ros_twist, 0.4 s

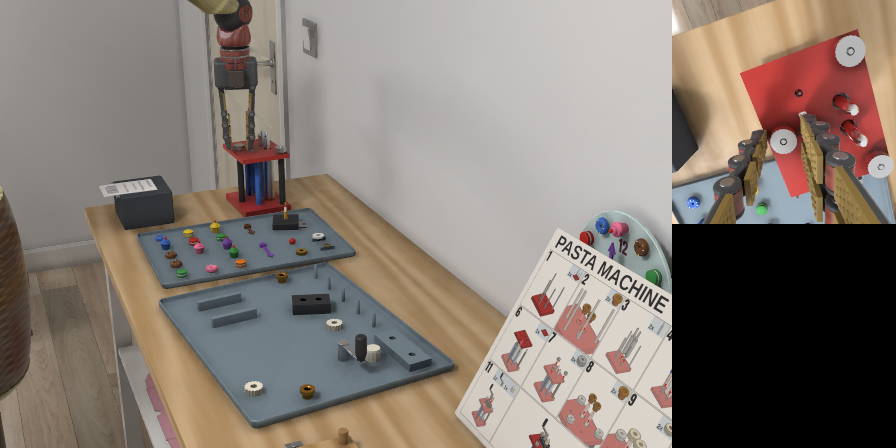R 755 170 162, 0 0 -100, 88 -47 -1, 31. Base. Camera -209 -1566 745, 54 76 -37, 81 -58 -1

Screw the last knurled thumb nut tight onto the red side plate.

twist: {linear: {x: -0.001, y: 0.000, z: 0.000}, angular: {x: 0.00, y: -0.02, z: 2.08}}
gripper: {position: 0.031}
cmd_vel: {linear: {x: 0.000, y: 0.000}, angular: {z: 0.000}}
